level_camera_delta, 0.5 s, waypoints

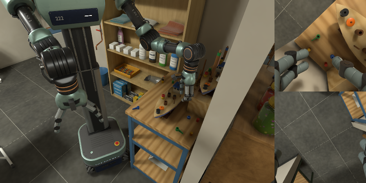R -202 429 370, 0 100 0, 92 0 39, 126, tips 0 -75 146, 12 74 147, -12 74 147. L 236 517 626, -1 100 0, -14 0 99, 38, tips 0 29 145, 12 -27 147, -12 -27 146. Base. Camera 785, 0 62 79, 100 0 0

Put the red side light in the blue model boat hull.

R499503494501500500500i500500500m500500500 L499501494500500500499t500500500i500499500m500499500 B501500500
